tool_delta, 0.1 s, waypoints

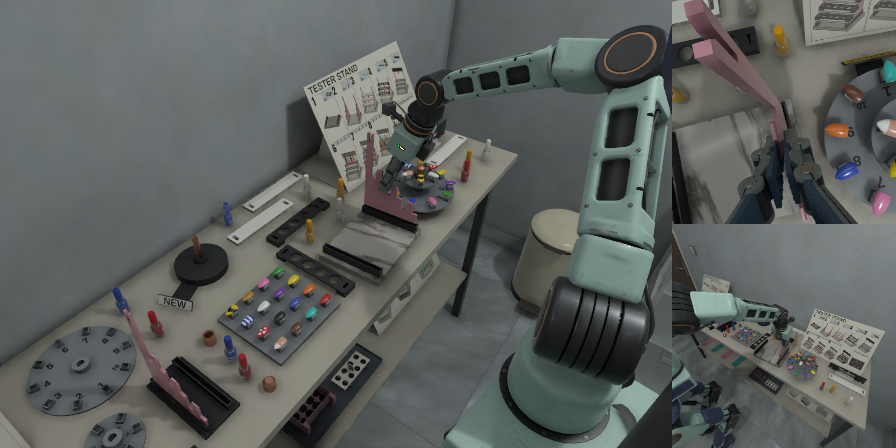R 117 673 930, -28 94 18, 55 0 84, 4. Base. Camera 796, 0 65 76, 100 0 0

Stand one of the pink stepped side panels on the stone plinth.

R497500508499500501496
